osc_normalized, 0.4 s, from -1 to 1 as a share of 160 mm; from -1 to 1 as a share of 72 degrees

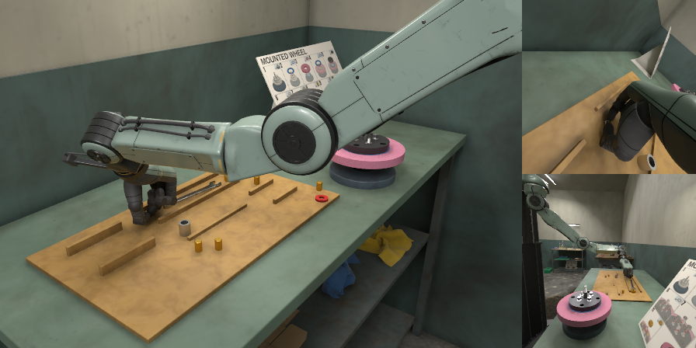R 713 269 12, 2 -2 -100, 60 -80 2, 1, tips 22 41 129, 25 67 131, 8 54 78, -13 50 70. Base. Camera -116 556 493, 75 -52 -41, -57 -83 0

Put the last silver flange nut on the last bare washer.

[-0.048, -0.239, 0.234, 0.000, -0.001, -0.042, 1.00, 0.000, 0.000, 0.000, 0.000, 0.000, 0.000, 0.000, 0.000, 0.000, 0.000, 0.006, -0.002, 0.000, 0.000, 0.000]
